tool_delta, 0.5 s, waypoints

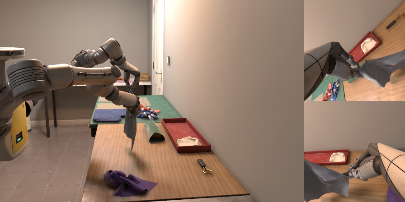R -87 313 1227, 8 77 64, 99 -1 -12, 0, tips 18 47 135, 26 53 135, 9 53 137, -11 52 132. L -108 238 1409, -11 96 25, -98 -6 -21, 0, tips 18 -46 134, 27 -53 135, 8 -52 136, -11 -52 132. Base. Camera 571, 0 21 98, 100 -1 0

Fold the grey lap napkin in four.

R497495532507527494500t504532484i494482491m497488493r500500500 L500502475492467493500t504470484i492518491m497510494r500500500 B500500500
